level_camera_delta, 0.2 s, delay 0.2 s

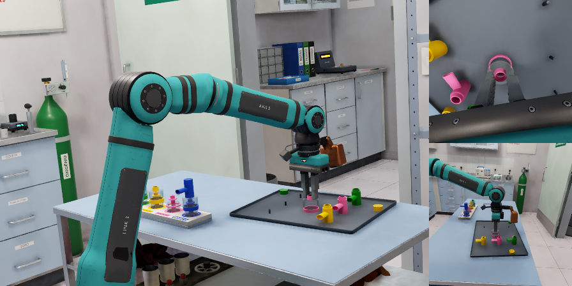R 243 477 1716, 0 100 0, -70 0 71, 20. Camera 530, -1 17 98, 100 8 0

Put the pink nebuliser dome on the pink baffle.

R495486502500500500495
